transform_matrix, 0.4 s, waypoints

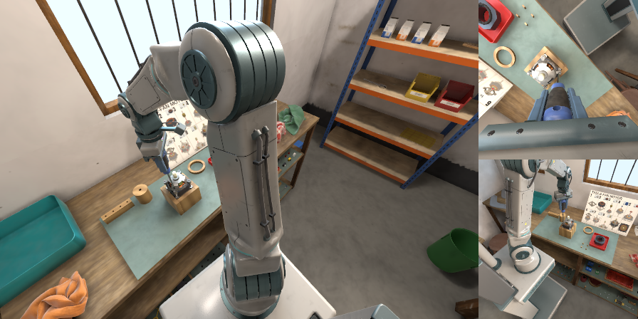R 475 19 301, 0 -1 -100, -84 54 0, 31. Base. Camera -15 100 781, 53 -43 -73, -63 -77 0
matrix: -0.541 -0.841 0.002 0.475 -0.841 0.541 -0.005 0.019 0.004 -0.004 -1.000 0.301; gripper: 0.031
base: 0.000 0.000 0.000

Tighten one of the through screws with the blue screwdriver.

matrix: 0.289 -0.957 0.004 0.475 -0.957 -0.289 -0.002 0.020 0.003 -0.004 -1.000 0.301; gripper: 0.021
